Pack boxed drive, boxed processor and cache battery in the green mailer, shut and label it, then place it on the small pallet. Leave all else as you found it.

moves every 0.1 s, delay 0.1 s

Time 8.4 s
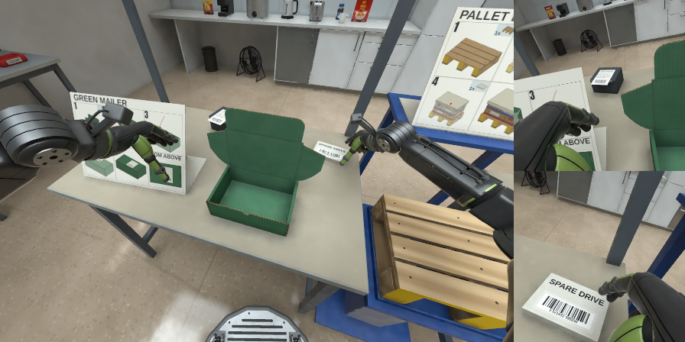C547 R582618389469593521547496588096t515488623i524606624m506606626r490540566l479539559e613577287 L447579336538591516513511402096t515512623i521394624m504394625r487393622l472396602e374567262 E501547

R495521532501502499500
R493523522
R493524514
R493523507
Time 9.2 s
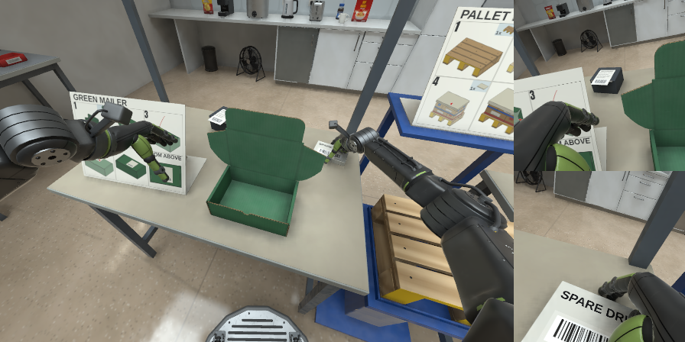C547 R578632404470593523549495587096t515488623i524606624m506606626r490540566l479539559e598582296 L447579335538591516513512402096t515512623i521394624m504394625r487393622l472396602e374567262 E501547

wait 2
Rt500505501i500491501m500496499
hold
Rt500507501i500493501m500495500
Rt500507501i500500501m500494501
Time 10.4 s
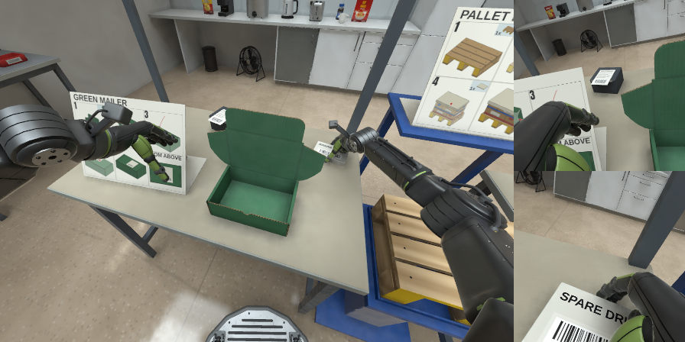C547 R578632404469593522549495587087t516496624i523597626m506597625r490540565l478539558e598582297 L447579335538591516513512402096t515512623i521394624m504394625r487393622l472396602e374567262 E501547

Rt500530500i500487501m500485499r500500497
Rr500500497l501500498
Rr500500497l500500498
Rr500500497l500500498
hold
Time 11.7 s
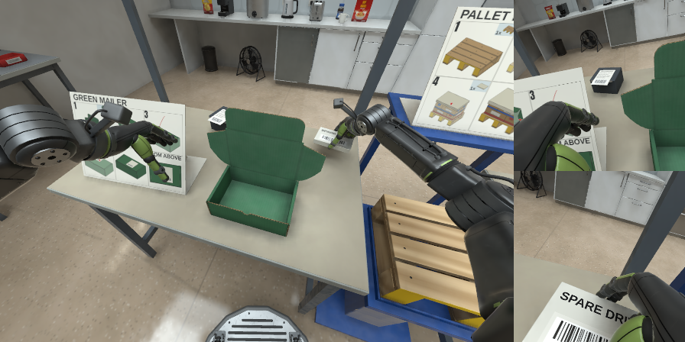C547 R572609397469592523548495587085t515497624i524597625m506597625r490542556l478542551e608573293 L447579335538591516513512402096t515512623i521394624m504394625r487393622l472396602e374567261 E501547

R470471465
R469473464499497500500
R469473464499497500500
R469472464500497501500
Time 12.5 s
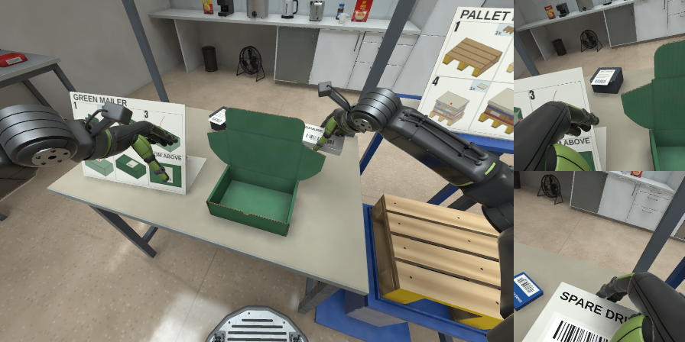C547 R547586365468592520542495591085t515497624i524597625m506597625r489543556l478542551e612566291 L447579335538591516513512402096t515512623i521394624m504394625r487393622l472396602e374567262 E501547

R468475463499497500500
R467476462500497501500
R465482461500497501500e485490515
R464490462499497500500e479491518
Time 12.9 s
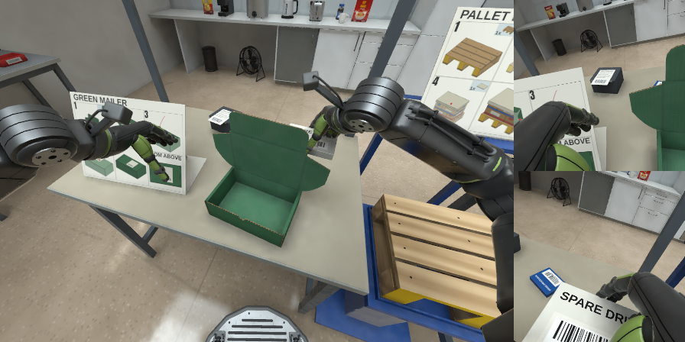C547 R533576349467592520538494592085t515497624i524597625m506597625r489543556l478542551e607562296 L447579336538591516513512402096t515512623i521394624m504394625r487393622l472396602e374567262 E501547

R464504466499497500500e478499517
R465521472499496500500
R469534478499496500500
R473542484500497500500
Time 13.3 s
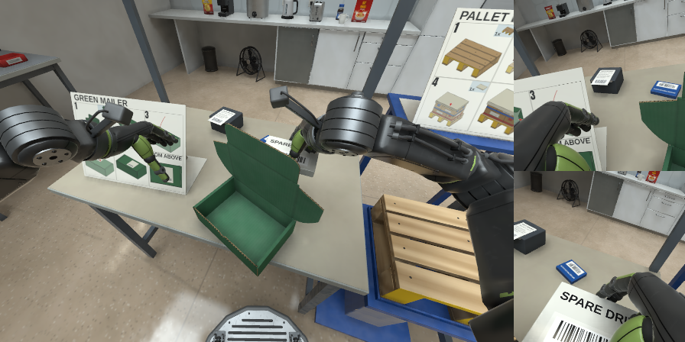C547 R517584334466593517533495594085t515497624i524597625m506597625r489543556l478542551e597566302 L447579336538591516513512402096t515512623i521394624m504394625r487393622l472396602e375567262 E501547

R476544487500497501500
R477545488500497501500
R483535491500498500500e488518501
R493516495
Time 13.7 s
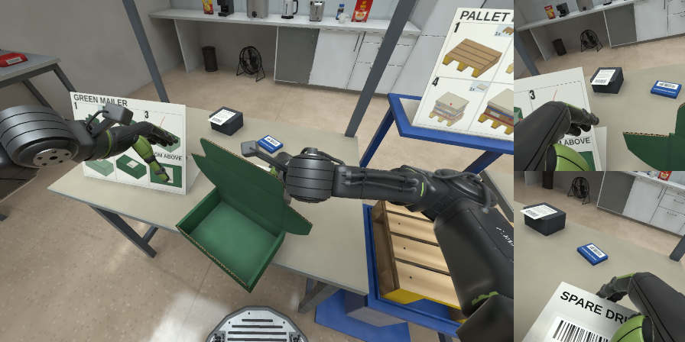C547 R508602330465593515530495595085t516497624i524597625m506597625r489543556l478542551e591577303 L447579336538591516513512402096t515512623i521394624m504394625r487393622l472396602e374567262 E501547

hold
hold
hold
hold
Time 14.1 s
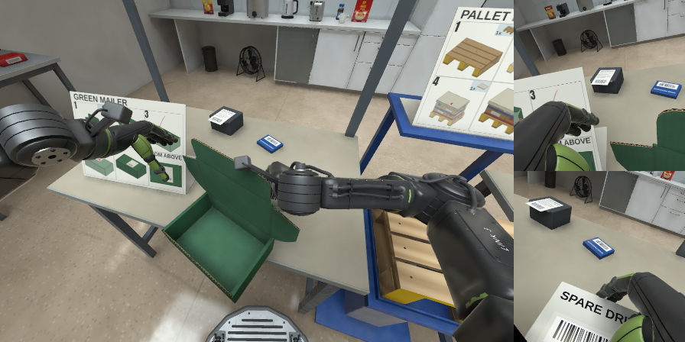C547 R507603330465593515530495595085t516497624i524597625m506597625r489543556l478542551e591577303 L447579336538591516513512402096t515512623i521394624m504394625r487393622l472396602e375567262 E501547

hold
hold
R502499499
hold
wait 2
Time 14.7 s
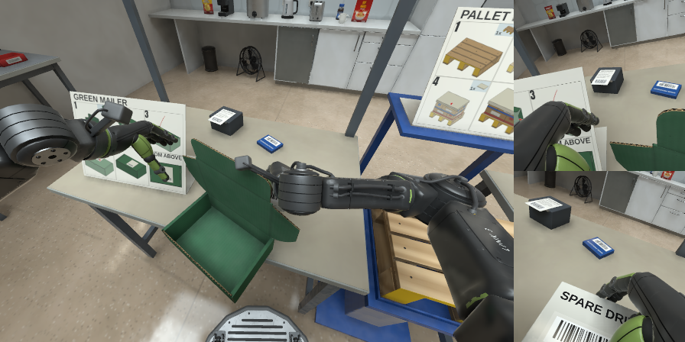C547 R507603330465593515530495595085t516497624i524597625m506597625r489543556l478542551e591577303 L447579336538591516513512402096t515512623i521394624m504394625r487393622l472396602e375567262 E501547

L499502491494491499500t500489501i500511501m500512500r500512500l500509504
L497505482487482499500
L498507479485478499500t500487501i500513500m500512500r500511500l500506503
L499511480485478499500t500488500i500511500m500512500r500512500l501508503
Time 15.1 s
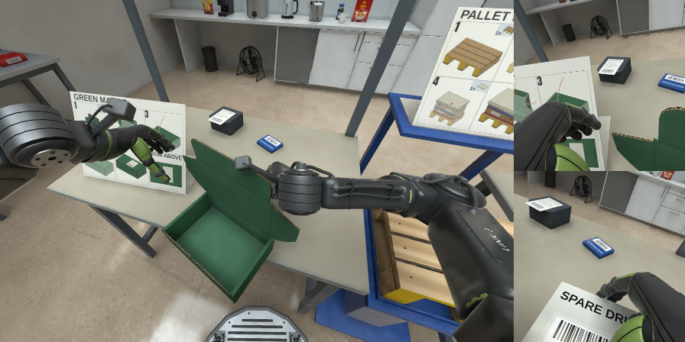C547 R507603330465593515530495595085t516497624i524597625m506597625r489543556l478542551e591577303 L446580331537592511531499405081t515502624i521405625m504405625r487404622l472404606e376567266 E501547

L500521482486479499500t500488500i500512500m500512500r500512500l501514503
L501531484486481499500t500489500i500512500m500512500r500512500l500511502
L504538487488483499500t500497500i500501500m500501500r500506500l500506501
L505540490489485499500t501485498i500507499m500504499r500506500l500505500e507515506
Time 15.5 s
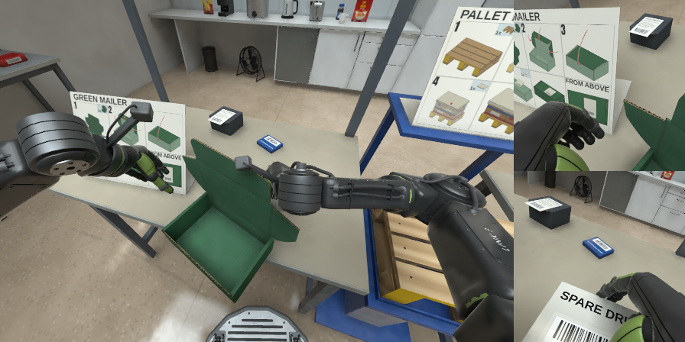C547 R507603330465593515530495595085t516497624i524597625m506597625r489543556l478542551e591577303 L447594323537593503560478423053t515488625i521420625m504419625r488420622l472417609e380572271 E501547

L506541491490486499500t500497500i500504500m500505500e507515504
L505538492491487499500t500498500m500505500
L504523494495492500500t500493499i500504500m500502500
Lt500501500i500499500
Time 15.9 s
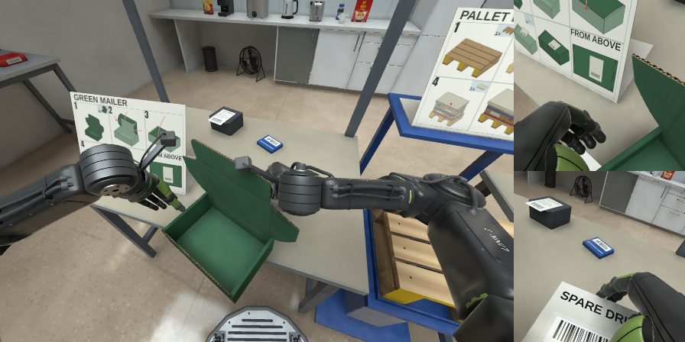C547 R507604330465593515530495595085t516497624i524597625m506597625r489543556l478542551e591577303 L448609320539592498571468438043t515482624i521424625m504423625r488423622l473421609e382578272 E501547

L501499499500500500500i500499500
hold
L500499499
L500501499500500501500t500495500i500505500m500504500r500505500l500505500
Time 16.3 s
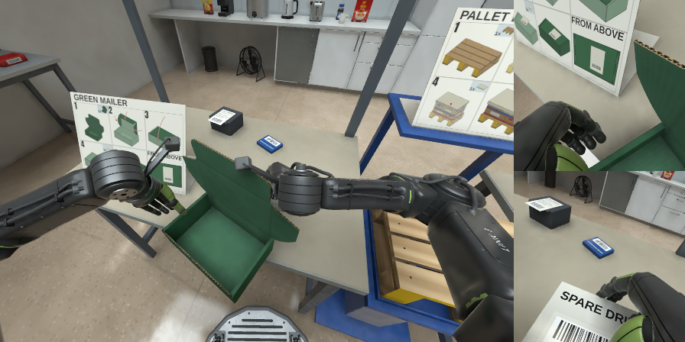C547 R507604330465593515530495595085t516497624i524597625m506597625r489543556l478542551e591577303 L449610320539592498572468438044t515483624i521424625m504423625r488423622l473421609e382578272 E501547

L501509499503498505500
L503518498507497509500i500505500m500504500r500505500l500505500
L504521497507498509500t499500500i500501500m500501500r500503500l500503500
L503520498506498507500t500491498i500505499m500502499
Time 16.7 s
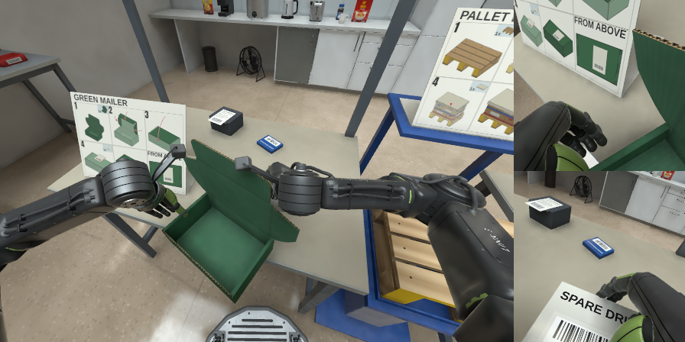C547 R507604330465593515530495595085t516497624i524597625m506597625r489543556l478542551e591577303 L449617320529595506576480438034t515478624i521429625m504428625r488429622l472427609e385583274 E501547

L502518499505498505500t500498500i500501500m500503500
L501515498503499504500t501488498i500507499m500503500
L501509498t500502501i500499501
Lt501492498i500504499m500502499
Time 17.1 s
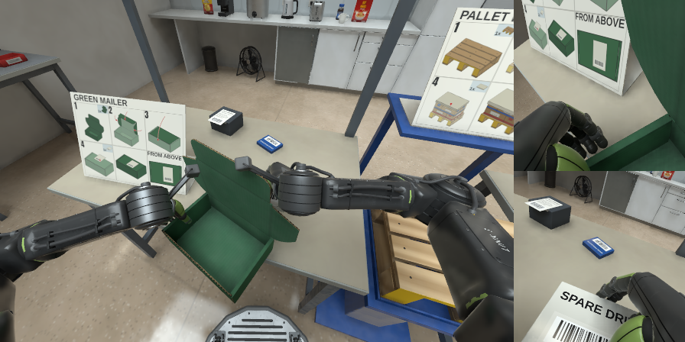C547 R507604330465593515530495595085t516497624i524597625m506597625r489543556l478542551e591577303 L449624320523597511578488439023t516470623i521434625m504431625r488430622l472428609e387587273 E501547

Lt499506501i500497500m500500501
Li500497500
Lm500499501
Rt501527500m499485500
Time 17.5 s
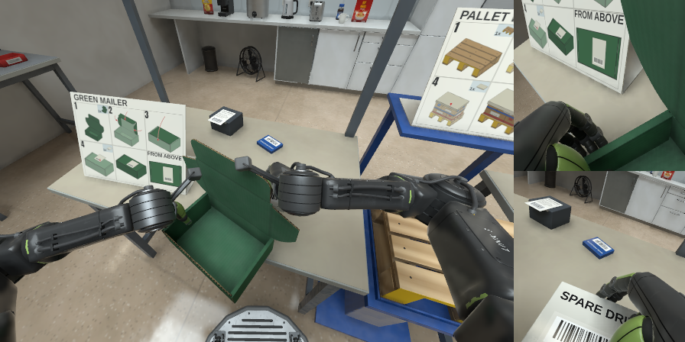C547 R507604330465593515530495595085t516497624i524597625m506597625r489543556l478542551e591577303 L449624320524597511578488439028t515474624i521431625m504431626r488430622l472428609e387587273 E501547

L500498499
L501497499
hold
hold
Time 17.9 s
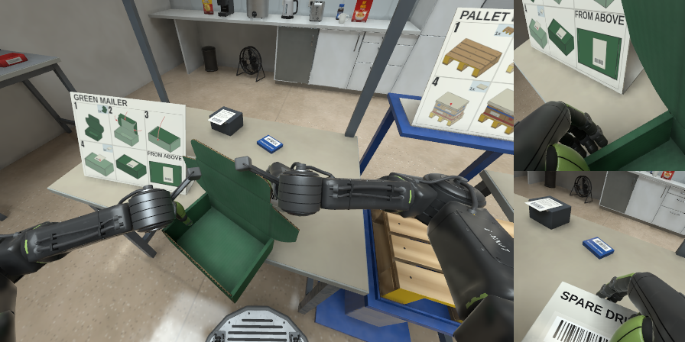C547 R507604330465593515530495595085t516497624i524597625m506597625r489543556l478542551e591577303 L449623320523597511578488439030t515476624i521431625m504430626r488430622l472428609e387587274 E501547

hold
Lt500495500i500504500m500506499r500505500l500505500
hold
Li500504500m500505500r500505500l500505500
Lt500496500i500504500m500504500r500505500l500505500
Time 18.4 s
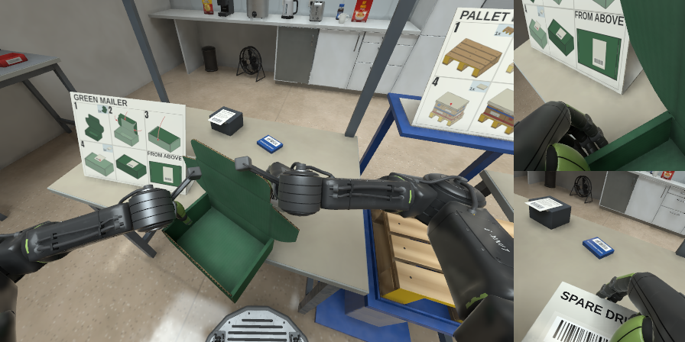C547 R507604330465593515530495595085t516497624i524597625m506597625r489543556l478542551e591577303 L449623320523597511578488439021t515471624i521435625m504436625r488435622l472433609e387587274 E501547

Li500504500m500504500r500505500l500505500
Lt500497500i500504500m500505500r500505500l500505500
Lt500496500i500504500m500504500r500505500l500505500
Lt500496500i500504500m499500500r500505500l500505500
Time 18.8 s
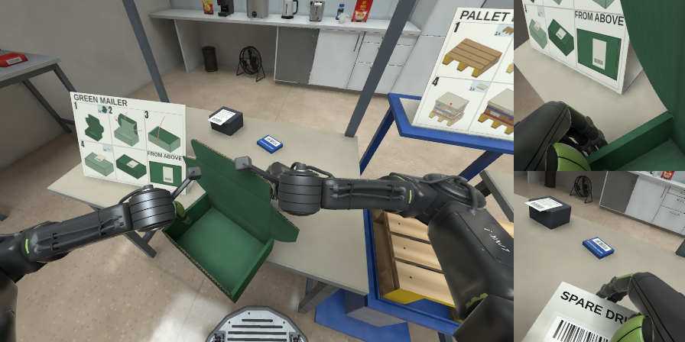C547 R507604330465593515530495595085t516497624i524597625m506597625r489543556l478542551e591577303 L449623320523597511578488439012t515467624i521440625m504441625r488441622l472440609e387587274 E501547

Lt500496500i500504500m500499500r500506500l500505500
Lt500496500i500504500r500501500l500505500
Lt500501500i500505500l500504500
Lt501494498i500502499m500502499r500503499l501500500
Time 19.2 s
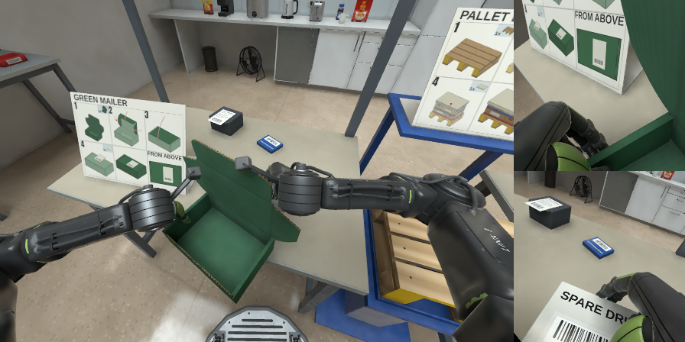C547 R507604330465593515530495595085t516497624i524597625m506597625r489543556l478542551e591577303 L449623320523597511578488439009t515466625i521443626m504440625r487443622l472446609e387587274 E501547

Lt501487496i500505498m500504499r500503499
Lt502481493i499507496m500505498r500503499
Lm500503499r501503499
Li499509497m500503499r501504498l500501500
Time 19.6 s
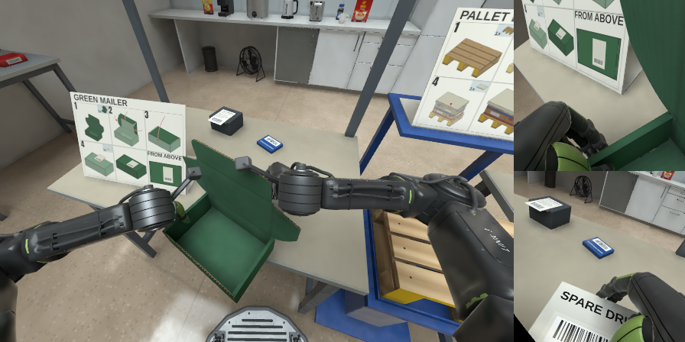C547 R507604330465593515530495595085t516497624i524597625m506597625r489543556l478542551e591577303 L449624320523597511578488439005t515463624i521443625m504443624r487444622l473445609e387587274 E501547

Rt500527501m500485500 Lt501484494
hold
Lr500503499
R504496503
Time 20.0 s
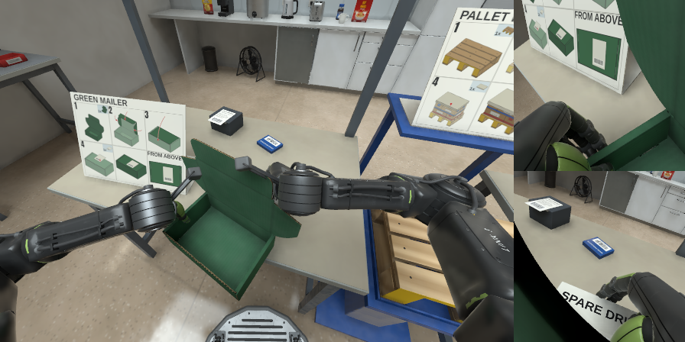C547 R507604330465593515530495595085t515497625i524597625m506597626r489543556l478542551e591577303 L449624320523597511578488439005t515463624i520443625m504443625r487445622l473446609e387587274 E501547

R510491511
R520488517500501500500
R531488518500503500500
R540489516500504500500
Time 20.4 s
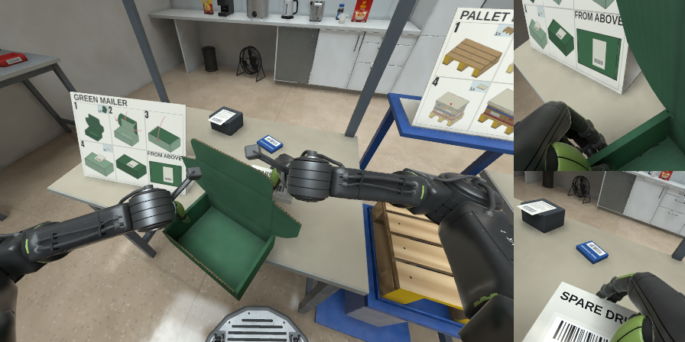C547 R515600336466593516532495595085t515497625i524596625m506597626r489543556l478542551e598574300 L449624320523597511578488439005t515463624i520443625m504443625r487444622l473446609e387587274 E501547

R544489515501504500500
R546491512501505501500
R548493507500505500500e536488471 L500499499
R550495503500505500500
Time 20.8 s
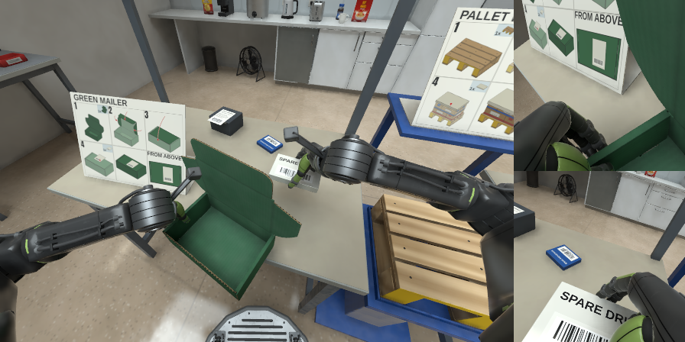C547 R535597342467592519538495592085t515497625i524596625m506597626r489543556l478542551e613570288 L449623320523597511578488439005t515463624i520443625m504443625r487445622l473446609e387587274 E501547

R550495499500505500500
R550497495500504500500 L503499501500499500500
R550498493500504500500 L507498503500498500500
R550499490500505500500 L513498506500497500500e514503517
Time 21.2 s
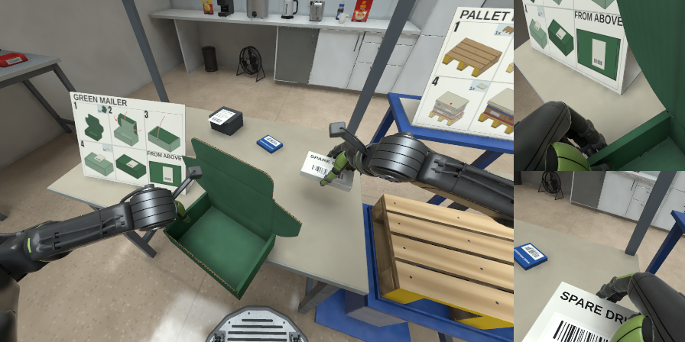C547 R557596341468592521544495590085t515497625i524596625m506597626r489543556l478542551e627566271 L450623321523597511579488440005t515463624i520443625m504443625r487444622l473446609e389588276 E501547

R549499486500504500500 L519499509500496500500e519501524
R546499481500503499500 L524499512500495500500e525498530
R542498476500503499500 L528499515500494500500e528490535
R539498472500503500500 L531499517500493500500e532482538
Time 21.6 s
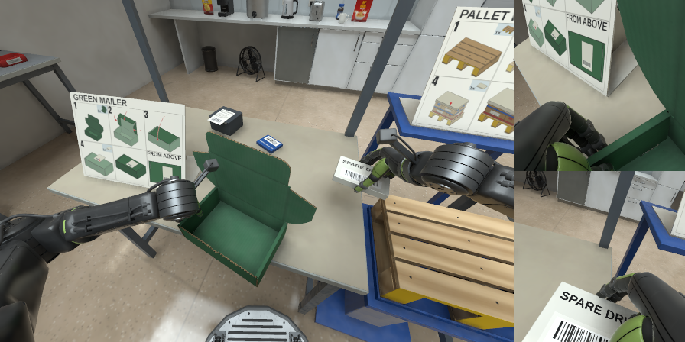C547 R577596334470593522549495587085t515497625i524596625m506597626r489543556l478542551e635557249 L460623326522597513583488446005t515463624i520443625m504443625r487444622l473446609e398586288 E501547

R536499468500502500500 L533498518500492500500e536481537
R533499465500502500500 L535498518500492500500e539484533
R532499464 L535499518500492500500e540488527
R524498472500501500500 L534499518500493499500i500510496m500503498e540489522
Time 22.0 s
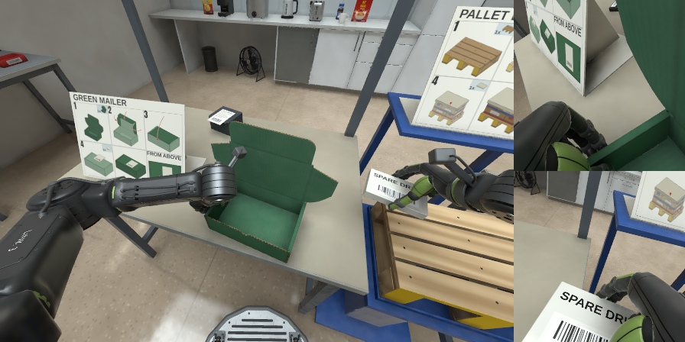C547 R594596319470592524552495585085t515497625i524596625m506597626r489543556l478542551e635545223 L477623336519597516590489458005t515463624i521443625m504443625r487444622l473446609e415579303 E501547

R511498486 L534499518500493499500e539494517
L531499517500494500500t500485495e538491515
L528500516500496500500e533486513
L524499514e527489509
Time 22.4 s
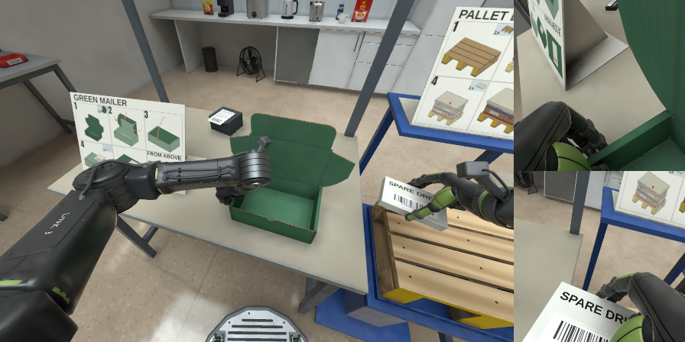C547 R595596317470592523552495585085t515497625i524596625m506597626r489543556l478542551e633542218 L489623343518597517593489465005t515464624i521444625m504443624r487445622l473446609e431574310 E501547

L520499510e523495505
Rt502527500i499487501 L515499507
L511499506
L507499504
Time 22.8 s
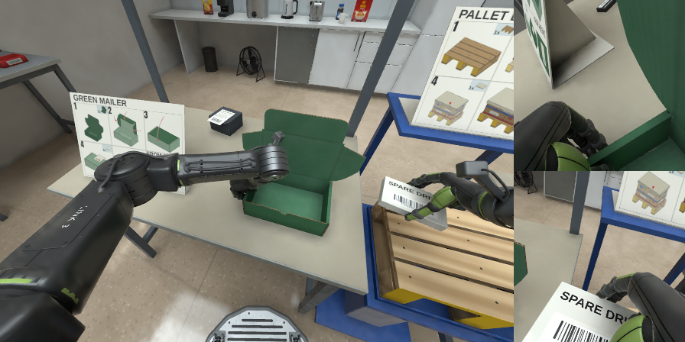C547 R595596317470592524552495585085t515497624i523596625m506596626r489543556l478542551e633542218 L497623347518597517593489465005t515464624i521444625m504443624r487445622l473446609e439573312 E501547

hold
L500499499
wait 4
R497498499 L498499499
hold
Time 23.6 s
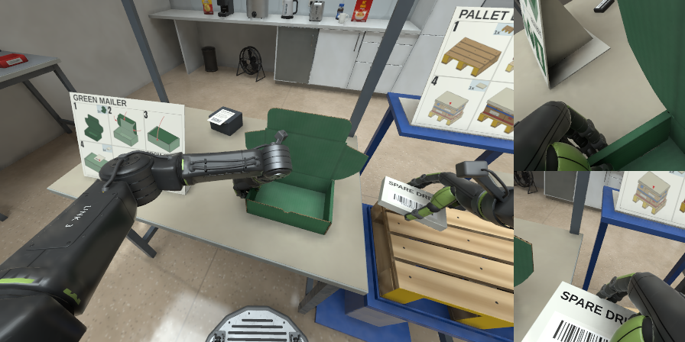C547 R595597317470592523552495585085t516497624i523596625m506596626r489543556l478542551e633542218 L498623348519597517593488465005t515464624i521444625m504443624r487445622l473446609e439573312 E501547

hold
hold
R481501509500498500500 Lt500492498i500505499m500501500r500502499
R463505519500496500500 Lt500499500i500501500m500501500r500501500
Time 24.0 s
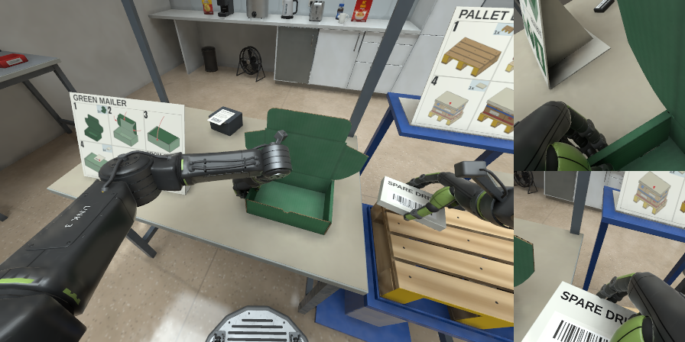C547 R592597319470592523551495586085t516497624i523596625m506596626r489543556l478542551e634544222 L497623348518597517593488465006t515464624i521443625m504443624r487445622l473446609e439573312 E501547

R456506522500495500500 Lt500502500i500498500m500498500r500498500l500498500
R455505519500495500500 L499497499t500504500i500496500m500495500r500495500l500495500
R453505515500495500500 L498484497t500510499i500489499m500489500r500488500l500484500e500483504
R452504511501495500500 L496469495t500522499i500479500m500480501r500476500l499479501e495467506
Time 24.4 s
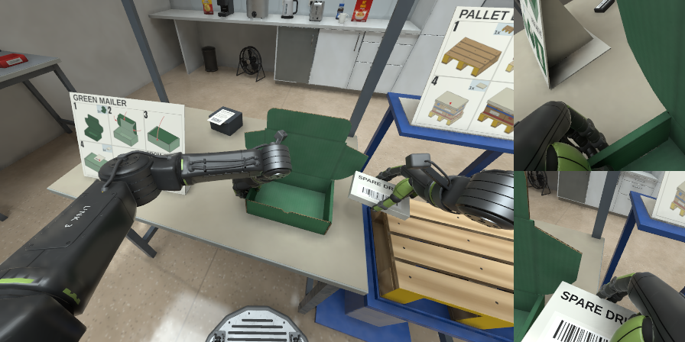C547 R575600326468593521545496589085t516497624i523596625m506596626r489543556l478542551e635556245 L497622347518597517593488465013t515468625i521440625m504440624r487441622l473442609e439570312 E501547

R452503509501495500500 L489461494500506500500t500527500i500474501m500477502r500472500l500473500e486453505
R452504507500495500500e483522550 L480461494500513500500i500480500m500482501e473447501
R451504507500495500500e479519549 L470464494500519500500m500489500r501490499l501490498e458453491
R452503507500495500500e475519547 L463467494501524500500t500503500l500495498e447468485
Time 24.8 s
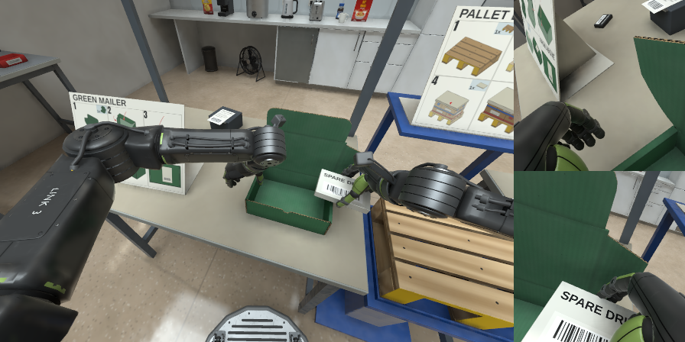C547 R554602330467592519538495592085t516497624i523596625m506596626r489543556l478542551e628567267 L492606345521597515587489453066t515495624i521413626m503415626r487412622l472412610e427549312 E501547

R452504507500495500500t500527501i500487502e471519545 L459470492504526499500e439480477
R455503506501495500500e470516539 L458472491506526499500
R472501503 L458474490508525499500
R491499500500499500500 L457475489509524498500
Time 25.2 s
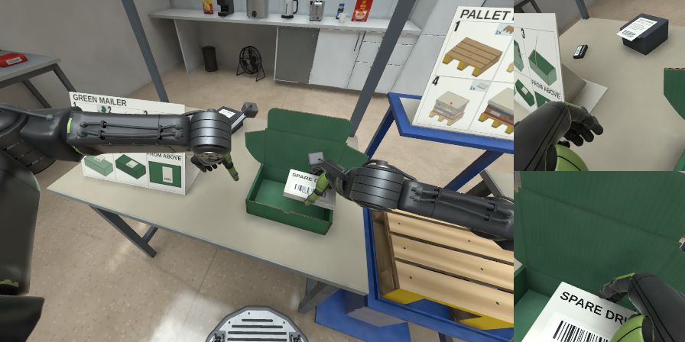C547 R535604332465592516531495595085t515497624i524596626m506596626r489543556l478542551e617573282 L475593342527596512563493422070t515496624i521411625m503411626r488410621l473412609e400543297 E501547

L457476488510524498500
L457476488510524499500
L456477490510525499500
L459478491509523498500
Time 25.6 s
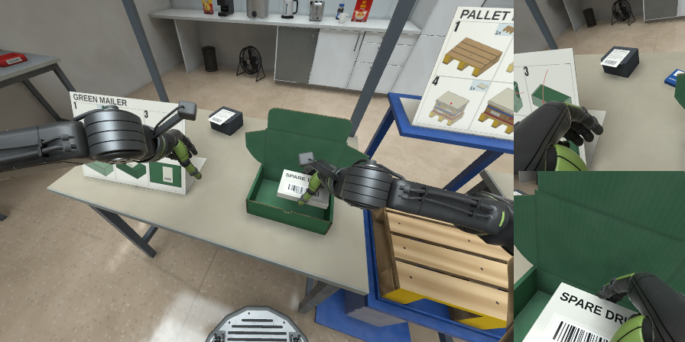C547 R535604333465592516531495595085t515496624i524596626m506596626r489543556l478542551e617573283 L456583337534593515530505405070t515496624i521411625m503411626r488410621l473412609e376547268 E501547

L474486494506514499500
hold
L501499500
hold
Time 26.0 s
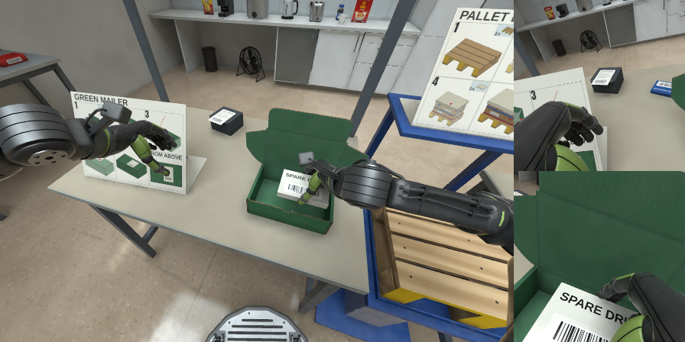C547 R535604333466592516531495595085t515496624i524596626m506596626r489543556l478542551e617573283 L447578335537591516513512402070t515496624i521411625m503411626r488410621l473412609e372549257 E501547

hold
hold
hold
R501499498 L501499498
